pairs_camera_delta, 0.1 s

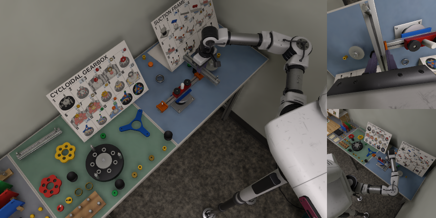R 182 -195 1297, -2 45 89, -72 62 -33, 25. Base. Camera 1227, 1 -45 -89

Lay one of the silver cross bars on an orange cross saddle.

position x=+0 y=+0 z=-1 rotation rx=+0.0 ry=-0.2 rz=-0.4 grip=-25
